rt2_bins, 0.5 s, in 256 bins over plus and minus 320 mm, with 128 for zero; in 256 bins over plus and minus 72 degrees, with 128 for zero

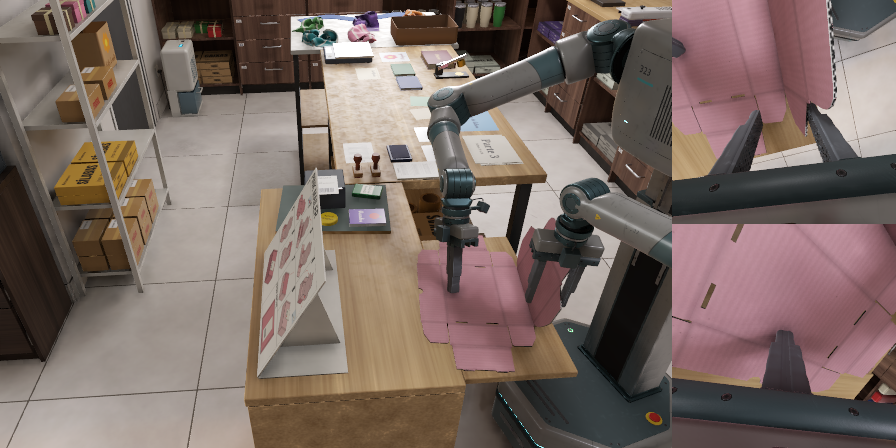R 606 8 16, 13 37 -92, -3 93 37, 0. L 493 191 107, 7 -3 -100, -90 44 -7, 61. Base. Camera 1200 867 938, -26 -77 -58, -94 33 -1

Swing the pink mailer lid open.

0 128 128 128 128 128 128 255 129 109 125 125 123 130 135 128 128 128
